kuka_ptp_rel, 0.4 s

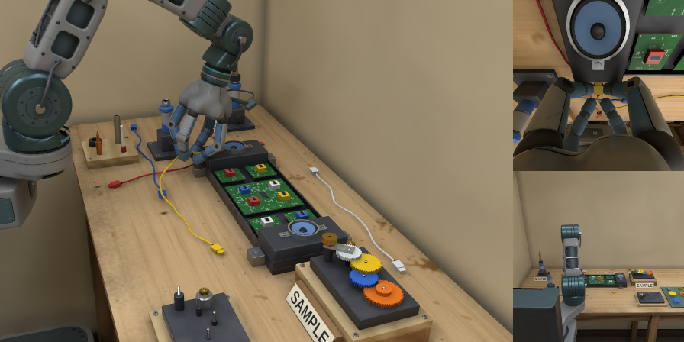R joints 33 -42 24 105 -8 70 150, 487 -16 832, -34 -1 -94, -64 -73 24, 20, tips 0 -21 157, 21 0 156, 0 18 156, -18 0 156. Torso joints 495. Base. Camera 236 -1133 1359, 30 84 -45, 94 -33 3

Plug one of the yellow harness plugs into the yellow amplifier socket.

PTP_REL {A1 1.56, A2 -3.44, A3 -4.46, A4 4.84, A5 2.72, A6 -5.59, A7 -0.63}
GRIP(18.7)
